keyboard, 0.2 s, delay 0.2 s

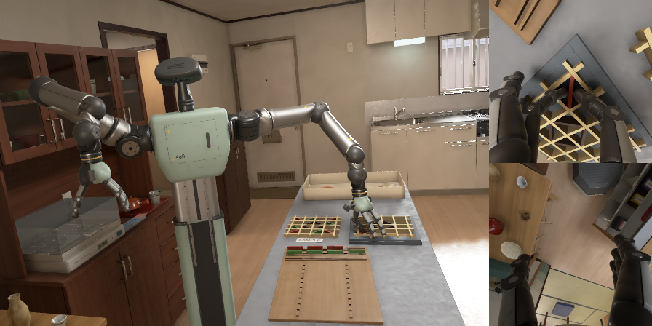R -473 330 1136, 0 100 0, 97 0 23, 126, tips 0 -75 145, 23 74 147, 0 74 147, -23 74 147. L 426 649 1522, 5 99 -10, -48 11 87, 9, tips 0 14 144, 23 -78 145, 0 -12 146, -23 -79 144. Base. Camera 687, -2 20 98, 99 11 0

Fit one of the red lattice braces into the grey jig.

L> a2 r17 s5 e1 index 0 -7 -4 middle 0 -1 0 ring 0 -7 -3
